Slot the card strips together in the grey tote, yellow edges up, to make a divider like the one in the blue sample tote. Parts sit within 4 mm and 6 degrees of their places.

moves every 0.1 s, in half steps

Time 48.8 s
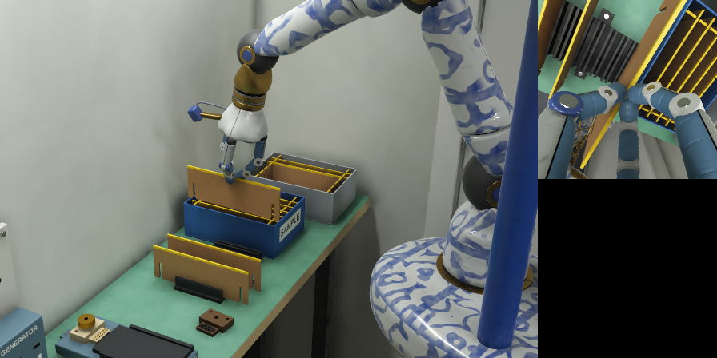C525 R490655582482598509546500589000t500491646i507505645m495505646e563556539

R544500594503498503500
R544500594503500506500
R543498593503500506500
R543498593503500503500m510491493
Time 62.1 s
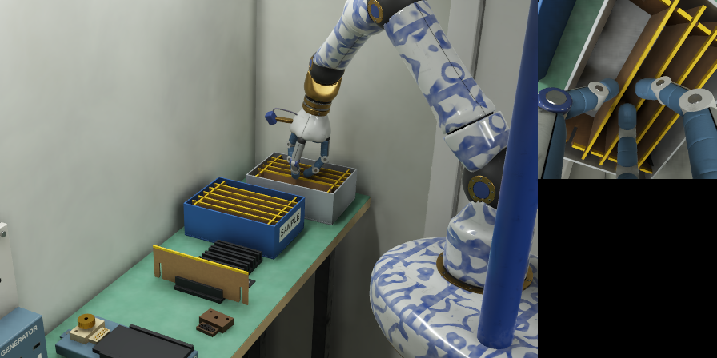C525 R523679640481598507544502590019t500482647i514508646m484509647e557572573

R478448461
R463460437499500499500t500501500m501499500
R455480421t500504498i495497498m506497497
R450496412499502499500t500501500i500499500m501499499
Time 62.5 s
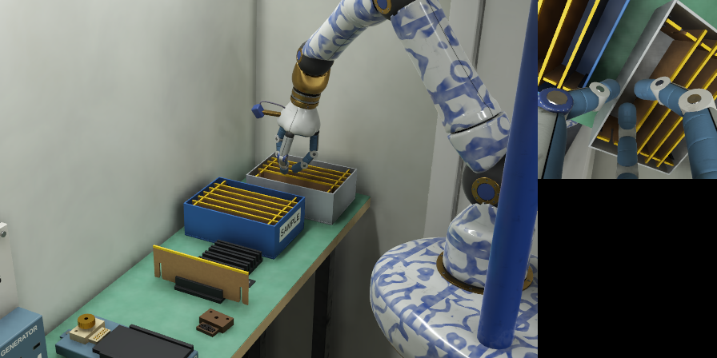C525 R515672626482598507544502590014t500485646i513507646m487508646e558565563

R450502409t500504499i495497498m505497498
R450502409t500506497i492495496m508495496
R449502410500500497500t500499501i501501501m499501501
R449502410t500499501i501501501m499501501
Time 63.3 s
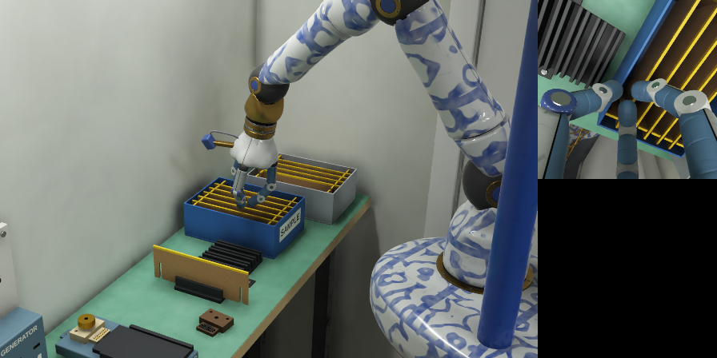C525 R492673587483598508545500589011t500486646i511507646m488507646e553561542

R450502409499500499500
R449500410
R449500410
R450502412501500499500
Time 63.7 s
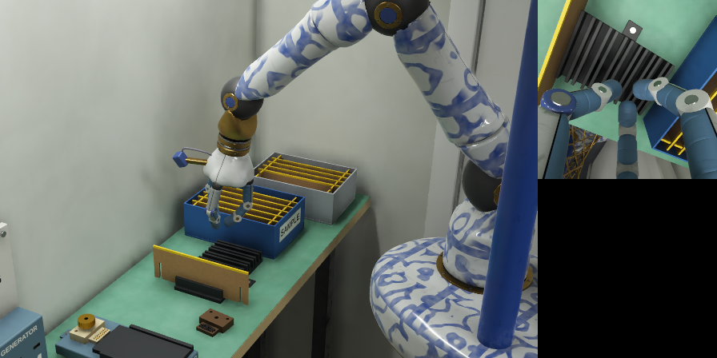C525 R481673567484598508545500589013t500485647i513507647m488507647e550563532

R452502413
R457500423
R469500445
R481500467
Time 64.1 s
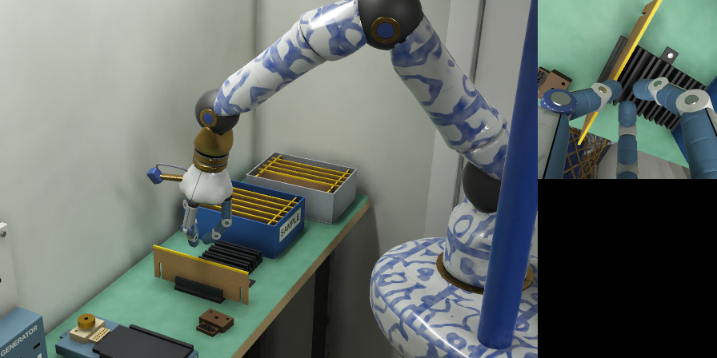C525 R473674553485598508545499589013t500485647i513507647m488507647e546566524

R492500485
hold
hold
hold
R500500500500502500500
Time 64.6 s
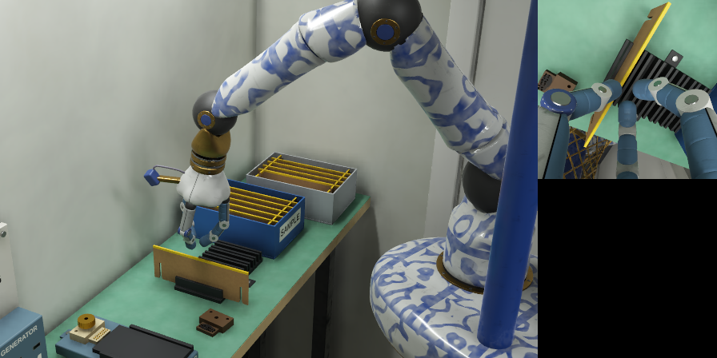C525 R473674551485598508545500589013t500485647i513507647m488507647e546566523

R503508500
R508526497e493508493
R511538497e488510495
R508536497e486510498
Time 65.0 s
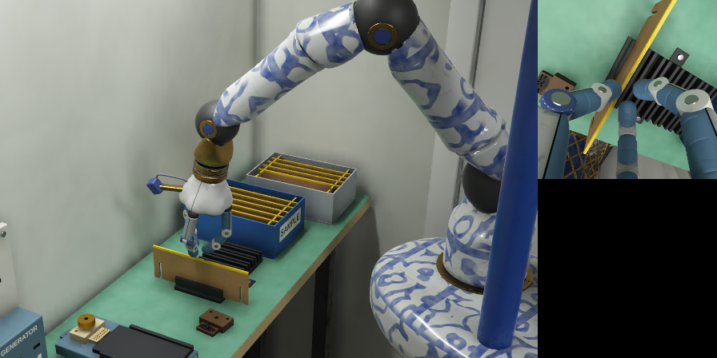C525 R474679551485598508546500589013t500485647i513507647m488507647e544567523

R504526498t500505500i496498500m504498500e489510501
R500516500m505497500e492506500
Rt500505500i496498500e496504502
R500502500t500501500i495497500m505497500
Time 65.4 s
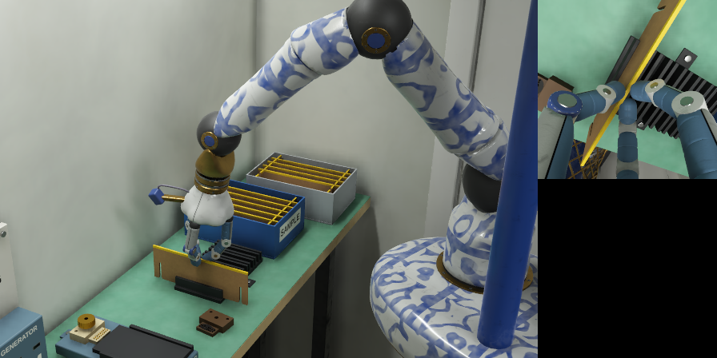C525 R474683551485598508546500589006t500489647i510506647m491506647e542569523

Rt500504498i496497498m504497497
Rt500508496i492495495m509494494
Rt500512493i488492491m512492491
R501490501i490493492m511492492
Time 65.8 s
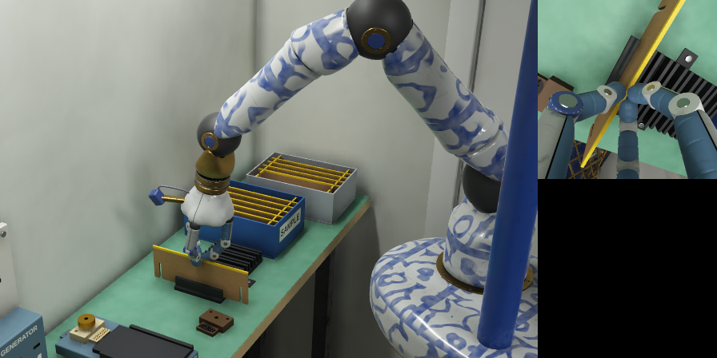C525 R474683551485598508546500589001t500490646i507505646m494505646e542569523

R501464501t500512494i490492493m511491493
R500436500
R500412500t500511495m510491493
R505402510
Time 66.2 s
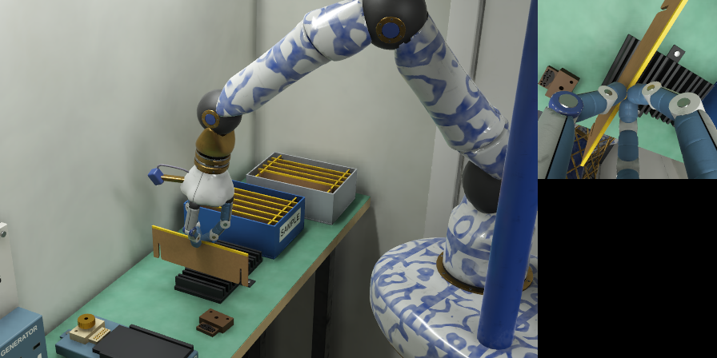C525 R475670551484598508546500589001t500490646i507505645m494505646e549564522

R514410529
R525432553499500501500
R535464578500500503500
R544488594503500503500i491491494m510490493
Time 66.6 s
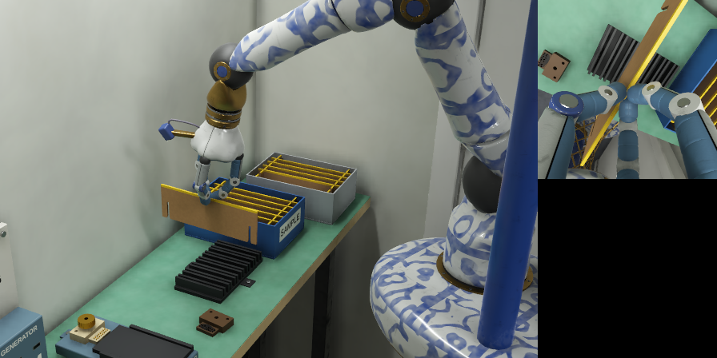C525 R480656561483598508546501589001t500490647i507505645m494504646e557558527

R547498600504500504500
R546500598
R546500598502500504500
R546500598502498504500
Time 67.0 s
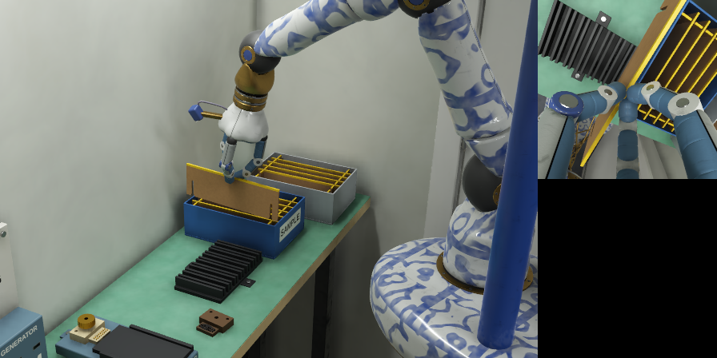C525 R489656583480598510545500589001t500490647i507504646m494504646e561557535

R547498597503498506500
R547498597504500504500t500512493i492491493m509490492
R546498598503500503500
R546498598503500503500
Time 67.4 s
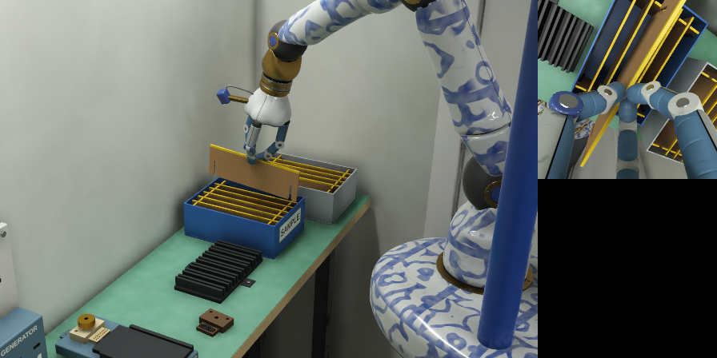C525 R500655604477597511545500590000t500490647i507504645m494504646e562557544

R546498598503500506500i492491494m508490494
R546498595503500506500
R546498595503500503500e494514543
R539500584503500503500e492516539
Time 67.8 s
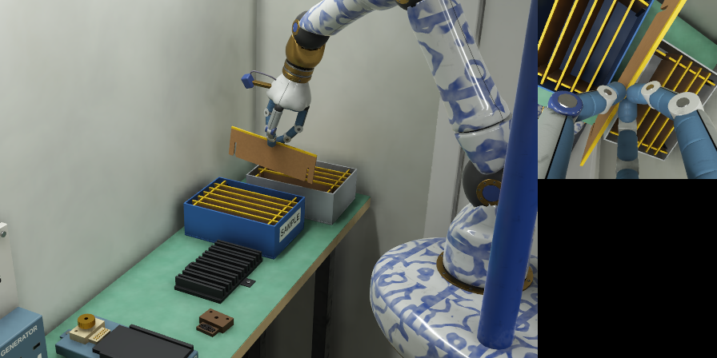C525 R510655625474596512544500590001t500490646i507504645m494504646e562559553

R528500561503500503500
R520498537
R509498517501500501500
hold
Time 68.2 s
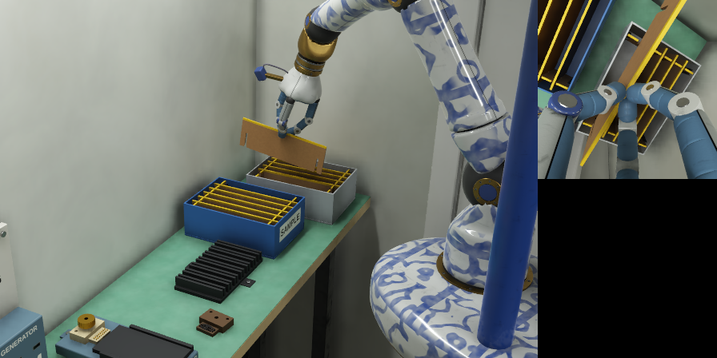C525 R514655635473595513544500590001t500490647i507504645m494504646e561561558

hold
hold
Rt500513493i493491494m507490493
R504506501499500499500
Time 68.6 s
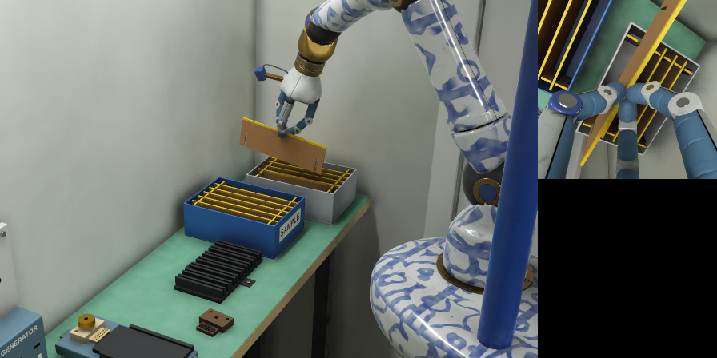C525 R514655635472595514544500590001t500490647i507504645m494504646e561561558

R517522502494498495500
R527536503490498491500
R530542503490500491500
R523538502493500493500
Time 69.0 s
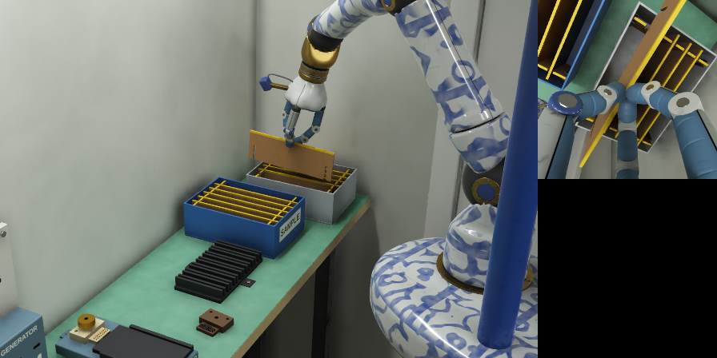C525 R519661635477597508544503590001t500490646i507504645m494504646e559564562

R514532499i494491495m506490495
R507526498497500497500
R501526499497500494500
R497528500497500494500
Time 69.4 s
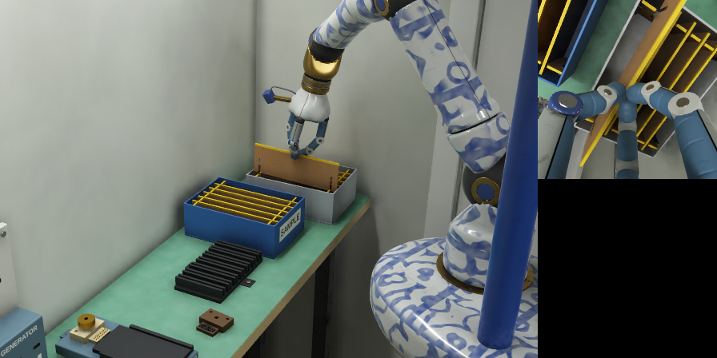C525 R521668635480598505544504590001t500490647i507504645m494504646e557567565

R496532502498500496500
R497536503498500496500
R497540503
R499542501
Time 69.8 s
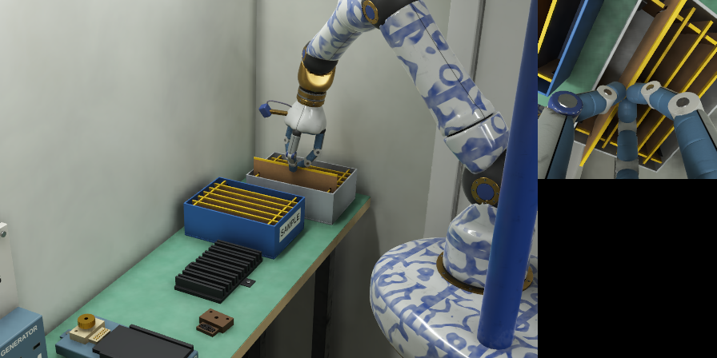C525 R520676635483599503544504590001t500490647i507504645m494504646e554571568

R501542499
R501534499t500508496i497494497m504494497
R500520500t500501500i499499500m501499500
R500508500t500499500i501500500m499500500
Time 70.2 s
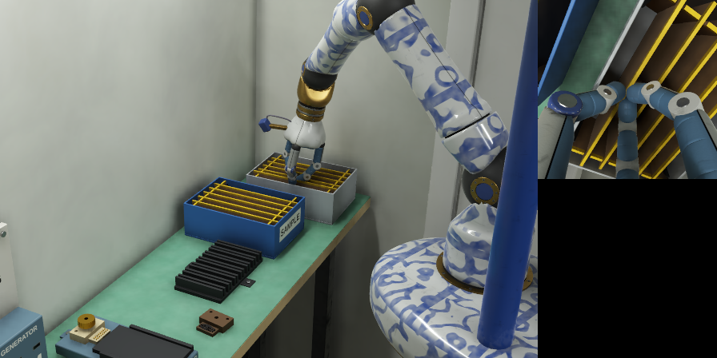C525 R520683635483599503544504590002t500489647i507504646m493504646e552573571

R500502500t500499500i501501500m499501500
Rt500499499i502501499m498501499
Rt500498499i503501499m497501499
Rt500497499i503501500m496501500
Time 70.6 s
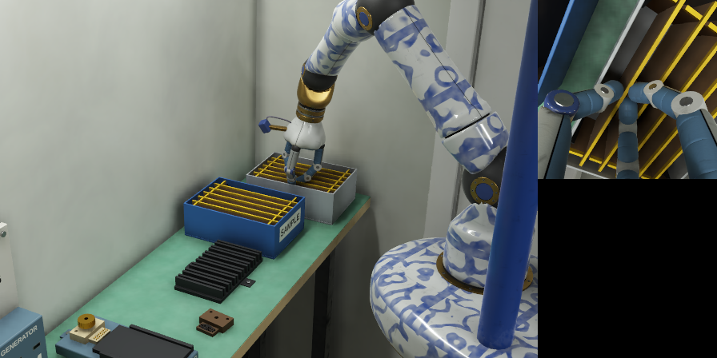C525 R520684635483599503544504590006t500487647i509505645m492505646e552574571

Rm497501500
R500496500t500498500i503502501m496502501
R500476500t500498501i504503501m496503501
R500452500501500501500
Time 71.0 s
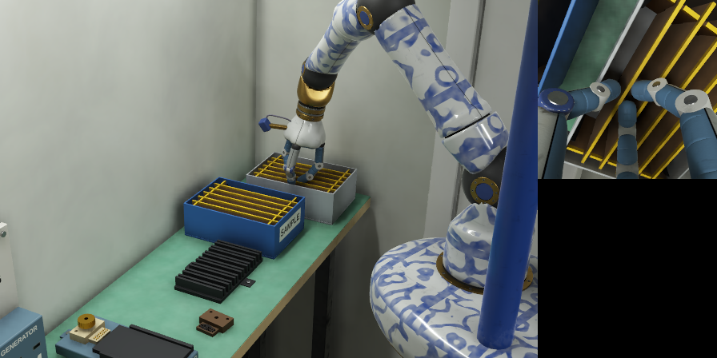C525 R520682635483599504544504590013t500484646i512507646m488507646e553573570

R503432500506506508500t500499500
R504420504512512516500t500499500i502501500m498501500
R506422505517514520500t500493500i506503500m494503500
R506428505520516523500t500488500i511506500m489506500
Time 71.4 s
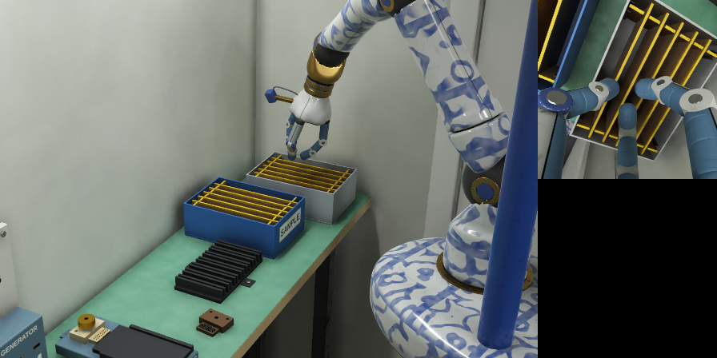C525 R521666636474596513550502587020t500481647i516509646m484509647e561563563

R506434505518518525500t500484500i514508500m486508500
R507434504518518525500
R506436505520516523500i507504500m493504500
R506440505520516523500
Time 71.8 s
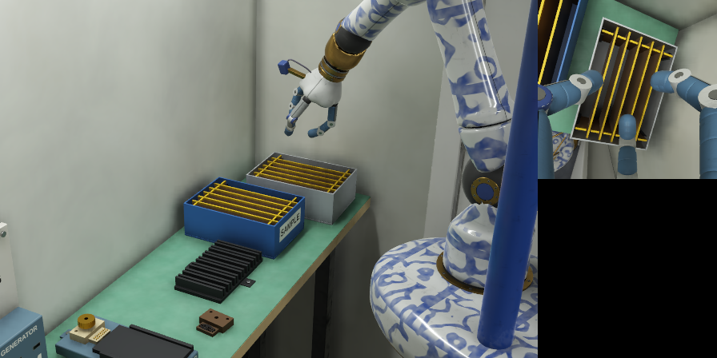C525 R522651638460586531560500580051t500466647i529517646m471517647e573555554

R503454506515514519500
R503468503509508514500
R501484501
R500494500501502501500
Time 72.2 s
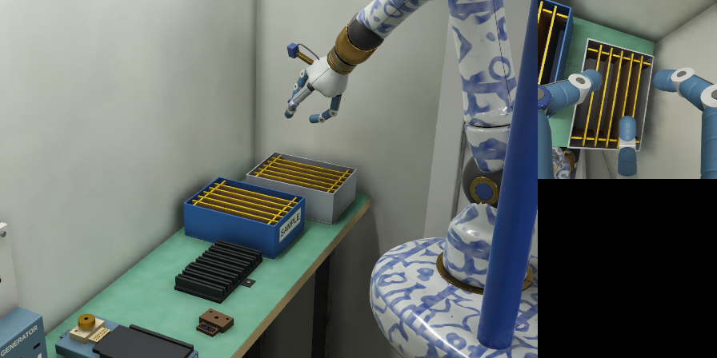C525 R522643639454579540566500575053t500466647i530517646m470517647e580552549

hold
hold
hold
hold
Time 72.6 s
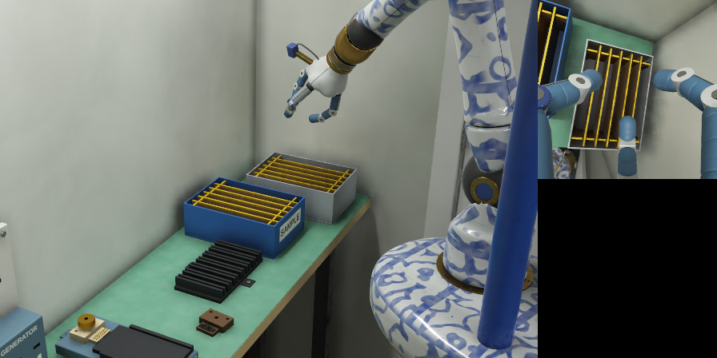C525 R522643639454579541566500575053t500466647i530517646m470517647e579552549

hold
hold
hold
hold
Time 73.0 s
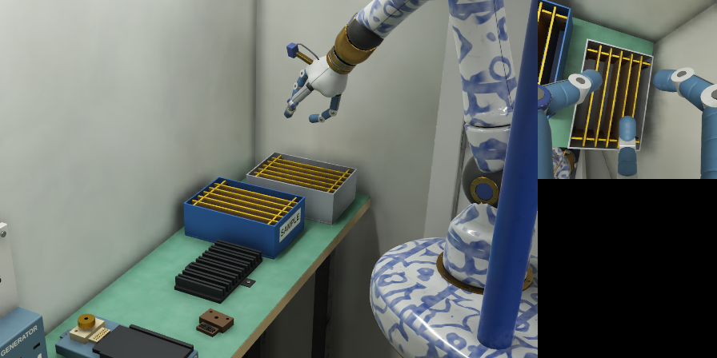C525 R522643639454579541566500575053t500466647i530517646m470517647e579552549

hold
hold
hold
hold
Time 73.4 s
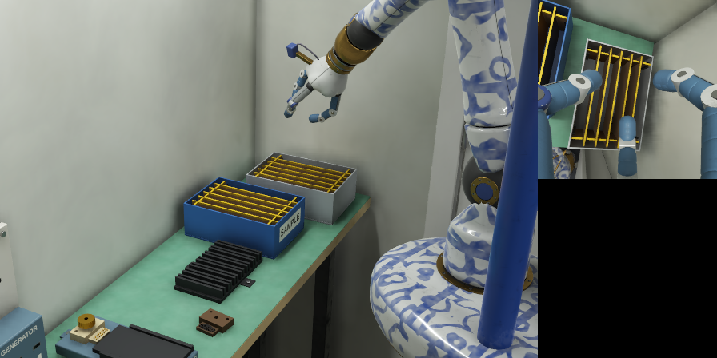C525 R522643639454579541566500575053t500466647i530517646m470517647e579552549

done
